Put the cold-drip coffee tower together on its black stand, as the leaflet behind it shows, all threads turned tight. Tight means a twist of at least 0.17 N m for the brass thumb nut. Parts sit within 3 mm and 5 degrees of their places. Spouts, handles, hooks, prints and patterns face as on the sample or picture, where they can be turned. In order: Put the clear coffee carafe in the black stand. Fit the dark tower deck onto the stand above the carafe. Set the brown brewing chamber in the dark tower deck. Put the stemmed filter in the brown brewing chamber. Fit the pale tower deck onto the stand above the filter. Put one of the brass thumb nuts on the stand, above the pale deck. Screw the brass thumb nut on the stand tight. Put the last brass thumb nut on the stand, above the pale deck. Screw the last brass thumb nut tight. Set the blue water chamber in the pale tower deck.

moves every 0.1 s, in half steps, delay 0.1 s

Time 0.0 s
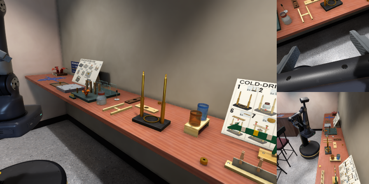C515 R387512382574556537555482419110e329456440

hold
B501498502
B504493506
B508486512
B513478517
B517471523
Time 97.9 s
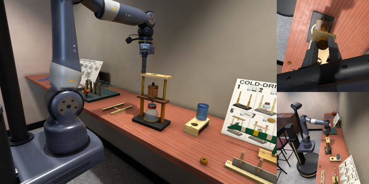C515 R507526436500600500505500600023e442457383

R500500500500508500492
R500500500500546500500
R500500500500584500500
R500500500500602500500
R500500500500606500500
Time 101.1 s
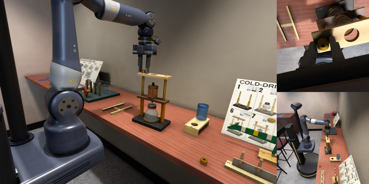C515 R507526436500600500582500443029e442457384

R501500498500440500500
R501498498501414498500
R498498499501406498500
R498500499500404500500
R500500500500402500500
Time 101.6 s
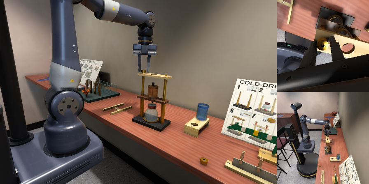C515 R507526436501600500600499504029e442457383

R501500498500402500500
R501498498500404500500
R501498498500404500500
R500500500500404500500
R498500499500402500500
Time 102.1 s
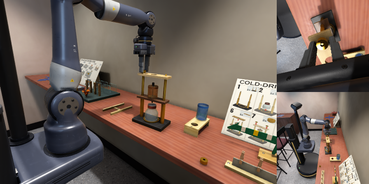C515 R508526436501600500558500581029e442457384

R498500499500402500500
R501500498500404500500
R501500498500404500500
R500500500500424500500
R498498499500464500500
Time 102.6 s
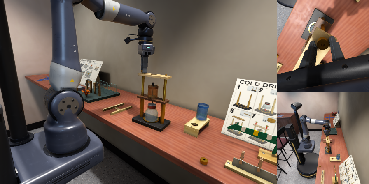C515 R508527436501600500473500596029e442457384

hold
hold
R501500498500502500492
hold
R500500500500500500492
R500500500500500500492
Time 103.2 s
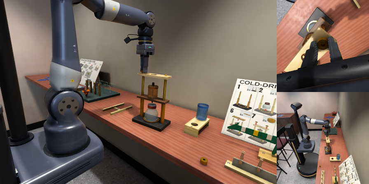C515 R507526436501600500465500594022e442457384

hold
R500500500500500500492
R500500500500524500500
R500500500500568500500
R500500500500598500500
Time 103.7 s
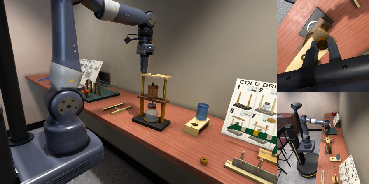C515 R508526436501600500472500596022e442457384

R500500500500608500500
R500500500500608500500
R500500500500608500500
R500500500500584500500
R500500500500542500500
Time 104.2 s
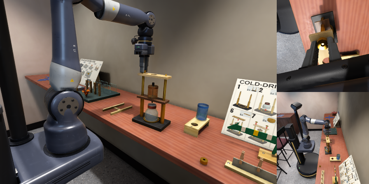C515 R507526436501600500563500578022e442457383

hold
hold
R500500500500544500500
R500500500500590500500
R502500501502608501500
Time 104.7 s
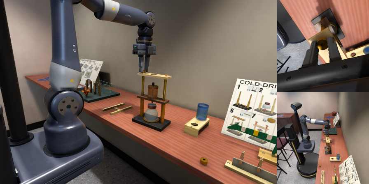C515 R507526436501600500584499555022e442457383

R502500501502610501500
R501500498500612500500
R501498498500606500492
R501498498500568500500
hold
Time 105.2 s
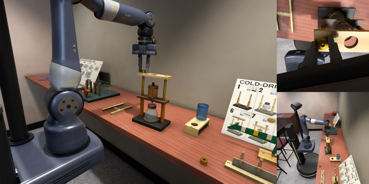C515 R507526436501600501592500461023e442457383

R500500500500504500492
hold
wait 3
R503500500500502500510
R503500500500502500508
hold
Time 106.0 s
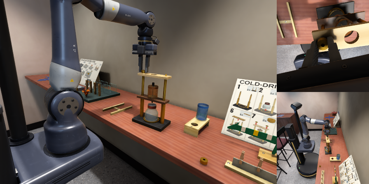C515 R507526436501600501587500451025e442457383

R498498499
R498498499500476500500
R498500499500432500500
R500500500500402500500
R501500498500394500500
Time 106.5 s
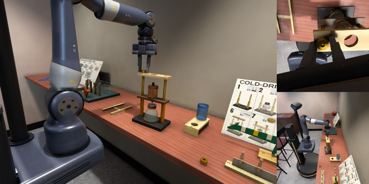C515 R507526436501600500596500472030e442457383

R501498498500392500500
R500500497500392500500
R498500499500392500500
R500500500500392500500
R500498500500390500500
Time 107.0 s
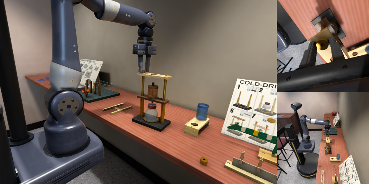C515 R507527436500600500575500566030e442457384

R500500500500390500500
R500500497500392500500
R500500497500392500500
R501498498500416500500
R500498500500458500500
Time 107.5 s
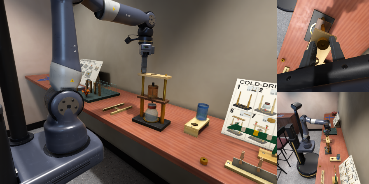C515 R507526436501600500483500598030e442457384

hold
hold
R501500498500502500470
hold
hold
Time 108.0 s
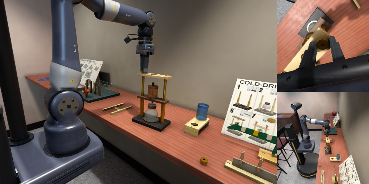C515 R508526436501600500465500594026e442457384

hold
R498500499500514500500
R498500499500542500500
R500500500500548500500
R500500500500530500500
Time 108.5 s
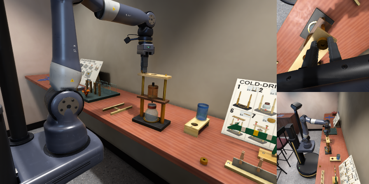C515 R507526436501600500478500597022e442457384

hold
hold
R500500500502502501513
hold
hold
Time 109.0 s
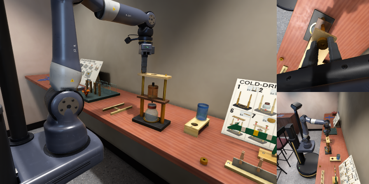C515 R507526436500600500490500599023e442457384

hold
hold
hold
R500488497
R500472497
R501456496
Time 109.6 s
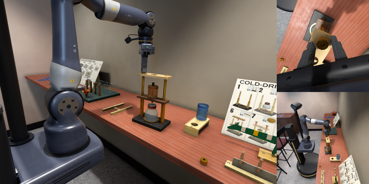C515 R507526436500600500490500600035e442457384

R503446492500498500500
R509456476500492500500
R516476454500486500500
R526502432500482500500
R531520417500480500500
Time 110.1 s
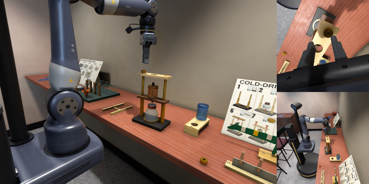C515 R509515431500600500485500599035e440456382

R534532412500480500500
R537536412498480499510
R539542413498480499500
R540546417498480499500
R542550421500482500500
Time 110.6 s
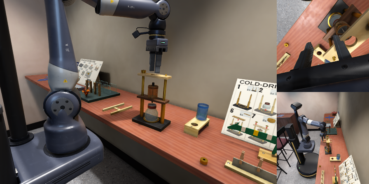C515 R519523407500600500466500594045e439456379

R546552424500482500500
R546554427498482499500
R546558429498482499500
R548560431498482499500
R549560432498480499500
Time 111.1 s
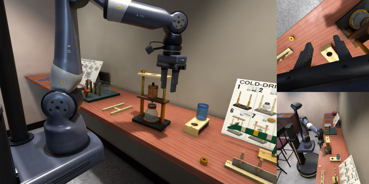C515 R531538387500600500450500587045e449457379

R548560433498480499500
R547560435498482499500
R548562433500482500500
R547562435501482498500
R547564435500480497500
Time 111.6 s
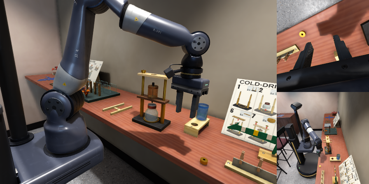C515 R544555368500600500436500576045e467462375

R543566440498480499500
R533570452498484499500
R523568467498488499500
R511552483
R502534494500498500500
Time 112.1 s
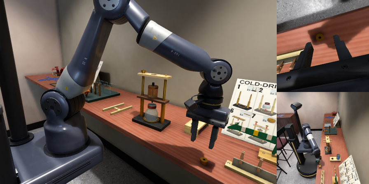C515 R554573354500600500424500565045e483471368

R498516499
hold
hold
R499498502
hold
hold
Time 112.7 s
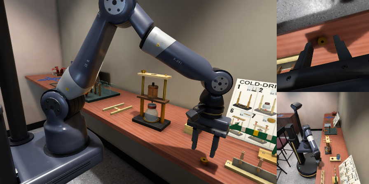C515 R554578353500600500423500564045e485472367

R499498502
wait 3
R503506502500500500492
R509514507
R514528508
R517538508498500499500
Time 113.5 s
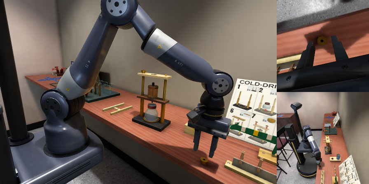C515 R556580354500600500423500564037e487473368

R511538506
R503532502
R500522500
R497516500
R499508502
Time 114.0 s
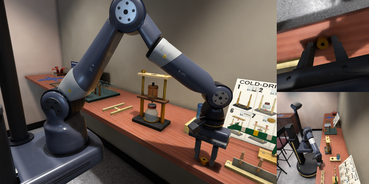C515 R558589355500600499423501564037e492477367

R500502500
hold
R498498499500500500475
hold
hold
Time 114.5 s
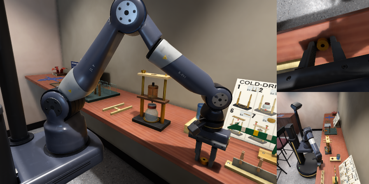C515 R558590355500600499423501564028e493478367

hold
R499500502
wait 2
R500486500
R499472502
R499454502501496498500
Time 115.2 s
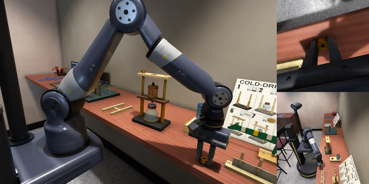C515 R558588355500600499423501564023e492478367

R498444503500492500500
R495438509500484500500
R492440517500472500500
R486436530500454500500
R481432543500440500500
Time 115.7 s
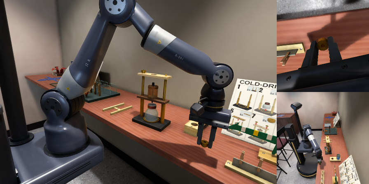C515 R556573358501600500414501550023e485472369

R476426555500428500500
R474424564500422500500
R472422570502420501500
R471424569502420501500
R471426569500422500500
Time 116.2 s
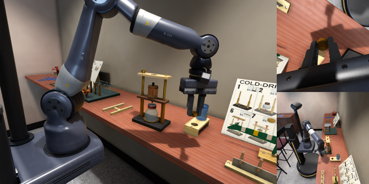C515 R550553375501600500401501483023e472464376

R471428572500422500500
R471428572500420500500
R470428573500420500500
R469432575500422500500
R469434575502422501500
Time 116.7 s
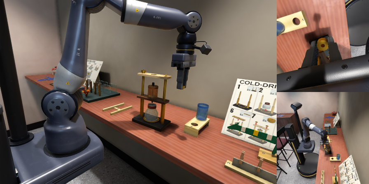C515 R542533394501600499439500421023e460460381

R467442573502424501500
R468450569502430501500
R471462562500444500500
R476472553500460500500
R480480541503476500500
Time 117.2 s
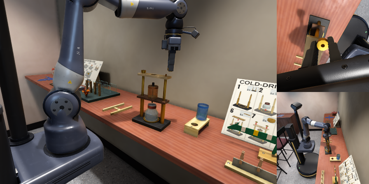C515 R534520413501600499497499400023e454459384

R486486527503488500500
R493492512
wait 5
R500500497
hold
hold
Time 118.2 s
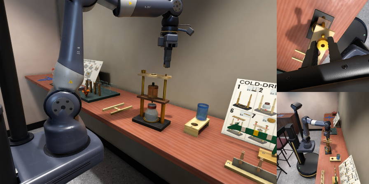C515 R532518418501600501505501400023e453458385

hold
R500510500
R500522500
R498528499
R498528499497500500500
R498520499
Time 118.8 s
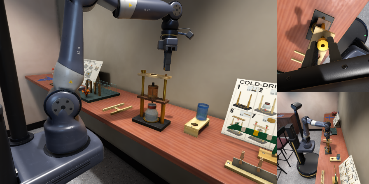C515 R532522418501600501505501400023e453458385

R500512500500500500500
R501508498
R500508497
R498508499
R498506499
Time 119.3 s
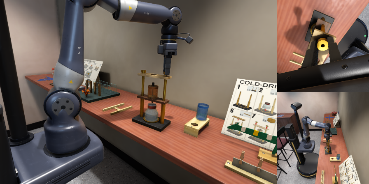C515 R532526418501600500505500400023e454459385

hold
hold
R498504499500544500500
R500502500500590500500
R500502500500610500500
R500502500500610500500
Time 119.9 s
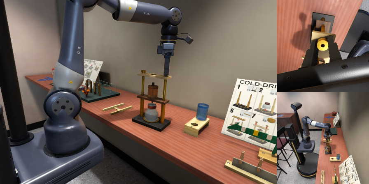C515 R532526418501600500473500404023e453459386

R500502500500610500500
R500502500500610500500
R500502500501610498500
R500502500501610498500
R500502500501610498500
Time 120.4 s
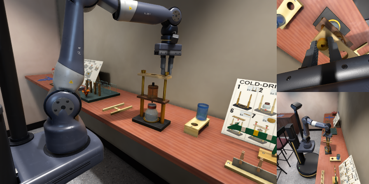C515 R532526418501600499404501473023e454459386

R500502500501612498500
R500502500501612498500
R500500500501610498500
R500500500501610498500
R500500500501610498500
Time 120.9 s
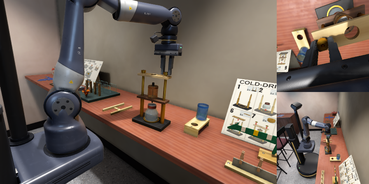C515 R532526418501600499427501568022e454459386

R500500500501610498500
R500500500501610498500
R500500500501608498500
R500500500500608500500
R500500500502610501500
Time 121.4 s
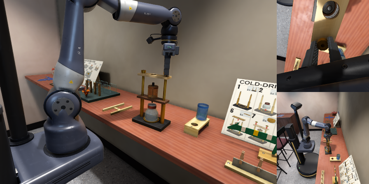C515 R532526418501600499520501598022e454459386

R500500500501610498500
R500500500501610498500
R500500500501610498500
R500500500501610498500
R500500500501608498500
